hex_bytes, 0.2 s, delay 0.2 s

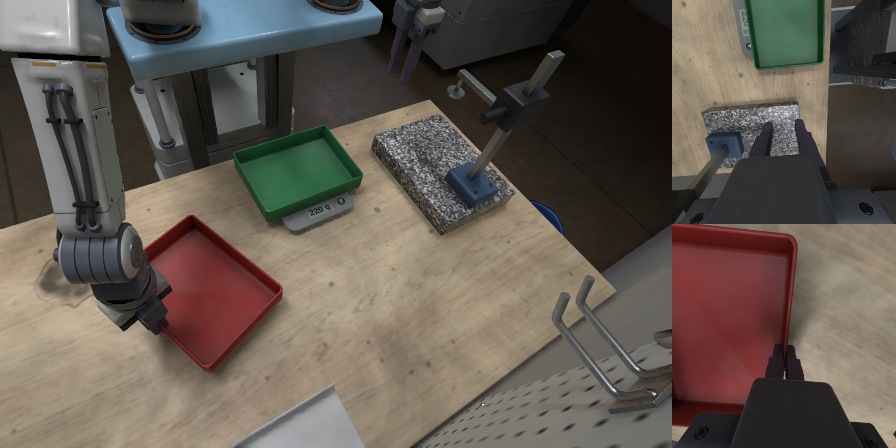R -206 635 197, 0 100 -1, -61 -1 -80, 3. L 184 422 648, 0 100 0, -52 0 86, 28. Camera 684, 12 83 55, 99 -14 0

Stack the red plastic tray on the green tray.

869604706803809659FFF800800800800800800A4F
